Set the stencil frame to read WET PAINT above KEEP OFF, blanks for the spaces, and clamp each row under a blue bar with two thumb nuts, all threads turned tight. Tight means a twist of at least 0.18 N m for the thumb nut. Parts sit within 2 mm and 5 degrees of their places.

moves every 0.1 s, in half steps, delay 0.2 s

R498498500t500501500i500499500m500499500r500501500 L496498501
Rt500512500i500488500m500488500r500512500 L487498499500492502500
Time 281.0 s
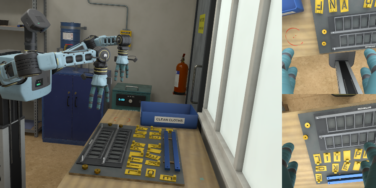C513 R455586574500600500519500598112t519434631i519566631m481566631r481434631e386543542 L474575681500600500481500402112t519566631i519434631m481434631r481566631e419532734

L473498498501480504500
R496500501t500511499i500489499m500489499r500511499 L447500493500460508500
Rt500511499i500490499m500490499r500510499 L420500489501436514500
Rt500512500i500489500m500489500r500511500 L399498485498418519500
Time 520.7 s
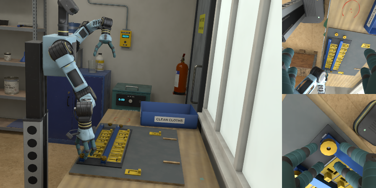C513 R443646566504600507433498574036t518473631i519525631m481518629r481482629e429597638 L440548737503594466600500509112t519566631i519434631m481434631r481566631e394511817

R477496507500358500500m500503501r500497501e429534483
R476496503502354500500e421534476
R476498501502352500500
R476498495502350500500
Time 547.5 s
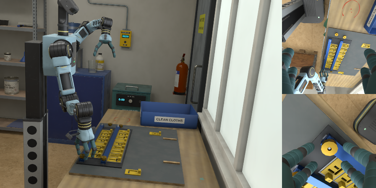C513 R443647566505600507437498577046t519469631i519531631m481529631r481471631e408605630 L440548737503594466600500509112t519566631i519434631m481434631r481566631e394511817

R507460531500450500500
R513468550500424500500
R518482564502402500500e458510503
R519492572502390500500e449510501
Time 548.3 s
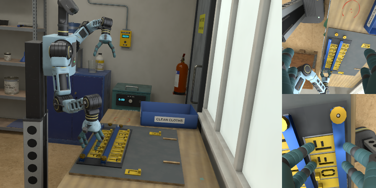C513 R447641580499600508401498512045t519469631i519531631m481530631r481469631e400606630 L440549737503594466600500509112t519566631i519434631m481434631r481566631e394511817

R518502576504384499500e454494469
R521502577504384499500e465494469
R521500577504382499500
R521500577502382500500
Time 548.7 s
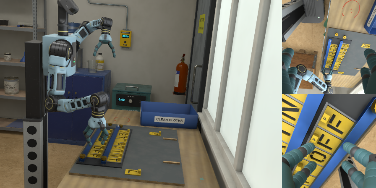C513 R451641592494600505414498449045t519469631i519531631m481530631r481469631e391606626 L440549737503594466600500509112t519566631i519434631m481434631r481566631e394511817

R520500575502382500500
R518500574502384500500
R520500575504384499500
R518500576502382500500e504484452
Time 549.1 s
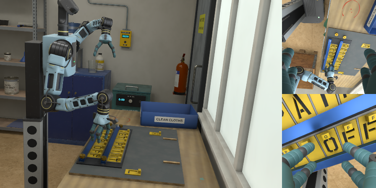C513 R454641604491600501464498407045t519469631i519531631m481530631r481469631e387605620 L440549737503594466600500509112t519566631i519434631m481434631r481566631e394511817

R520500575502382500500
R520500573502382500500
R520500573502384500500
R520498573502384500500
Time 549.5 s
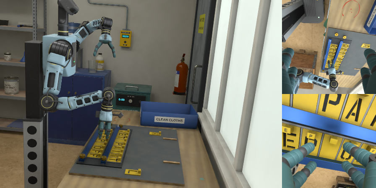C513 R458641616492600495528498404045t519469631i519531631m481530631r481469631e387602613 L440549737503594466600500509112t519566631i519434631m481434631r481566631e394511817

R518498574502382502500
R520498573502382502500
R520500573502382502500
R520500573502384500500
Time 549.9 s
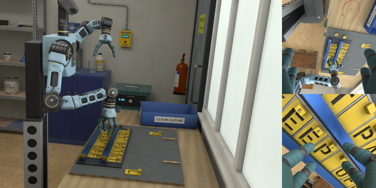C513 R461641629496600492581499441045t519469631i519531631m481530631r481469631e392600607 L440549737503594466600500509112t519566631i519434631m481434631r481566631e394511817

R520500573502384500500
R520498573502384500500
R522498573502382500500
R522498573502382500500
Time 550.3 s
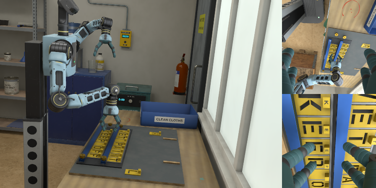C513 R464641641501600491600499503045t519469631i519531631m481530631r481469631e400597603 L440549737503594466600500509112t519566631i519434631m481434631r481566631e394511817

R521500571502382500500
R521500571500384500500
R522498573500384500500
R520498573500384500500
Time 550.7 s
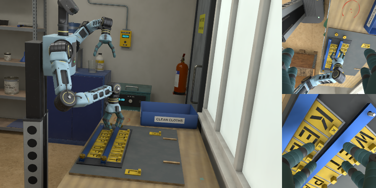C513 R468641653506600493577500563045t519469631i519531631m481530631r481469631e409595603 L440549737503594466600500509112t519566631i519434631m481434631r481566631e394511817

R520498573502382500500
R519498572502382500500
R521498571502382500500
R519498572500384500500
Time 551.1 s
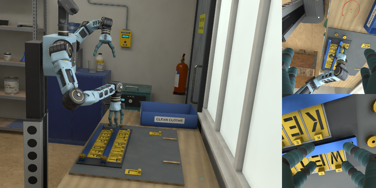C513 R471641665509600498522500597045t519469631i519531631m481531631r481469631e419593605 L440549738503594466600500509112t519566631i519434631m481434631r481566631e394511817

R522498573500384500500
R519498572500384500500
R520500573500384500500
R519500572500384500500
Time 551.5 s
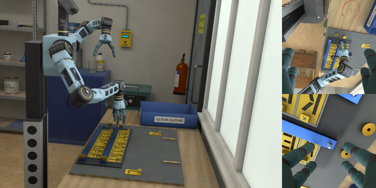C513 R475641677508600503459500591045t519469631i519531631m481531631r481469631e428590610 L440549737503594466600500509112t519566631i519434631m481434631r481566631e394511817

R517512562502398500500
R514528548502418500500
R509532531502446500500
R503522516
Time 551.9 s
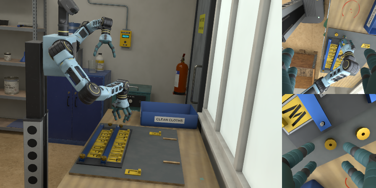C513 R478642688504600507414500550045t519469631i519531631m481531631r481469631e436587617 L440549738503594466600500509112t519566631i519434631m481434631r481566631e394511817

hold
hold
hold
hold
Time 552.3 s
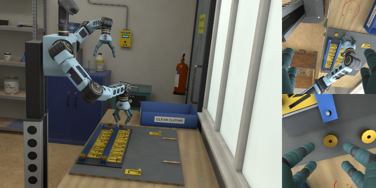C513 R479646691503600508406500534045t519469631i519531631m481531631r481469631e438587621 L440549738503594466600500509112t519566631i519434631m481434631r481566631e394511817

hold
hold
hold
R499500496
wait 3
R496514501t500504500i500495500m500495500r500504500
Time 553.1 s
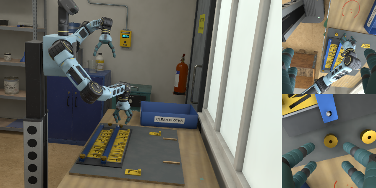C513 R479646691503600508406500534045t519469631i519531631m481531631r481469631e438587621 L440549738503594466600500509112t519566631i519434631m481434631r481566631e394511817

R494526501500500498500
R494534501t500504500i500495500r500504500
R496530501t500504500i500496500m500496500r500504500
R498520500t500505499i500492498m500492498r500508498
R498510498t500502500i500498500m500498500r500502500
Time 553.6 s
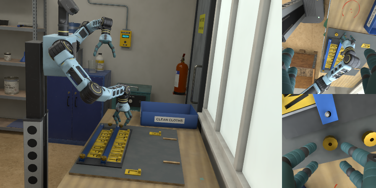C513 R479649691503600508406500534038t519473631i519527631m481527631r481473631e437587621 L440549738503594466600500509112t519566631i519434631m481434631r481566631e394511817

Rt500505499i500491498m500492498r500508498
Rt500499501i500502501m500502501r500499501
Rt500499501r500498501
hold
